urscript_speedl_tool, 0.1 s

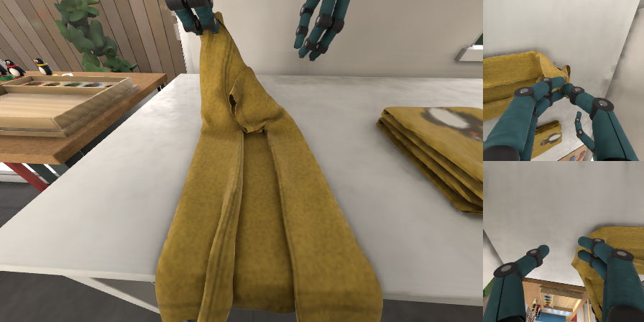R 125 51 398, -23 97 10, 8 12 -99, 44, tips 0 -31 146, 12 30 147, -12 30 146. L -49 8 293, 14 90 41, 9 -43 90, 0, tips 0 7 146, 12 -6 146, -12 -6 146. Base. Head 3 42. Camera 184, 0 67 74, 100 0 0

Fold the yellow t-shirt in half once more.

speedl(in_tool([-0.083, 0.045, 0.033, -0.17, -0.01, 0.33]), a=5) # right
rq_move(177) # right
set_thumb([0.000, 0.000, 0.000]) # right
set_index([0.000, 0.000, 0.000]) # right
set_middle([0.000, -0.009, -0.005]) # right
speedl(in_tool([0.000, 0.000, 0.000, 0.00, 0.00, 0.00]), a=5) # left
rq_move(255) # left
set_thumb([0.000, 0.000, 0.000]) # left
set_index([0.000, 0.000, 0.000]) # left
set_middle([0.000, 0.000, 0.000]) # left
set_base([0.000, 0.000, 0.00])
set_head([0.00, 0.00])
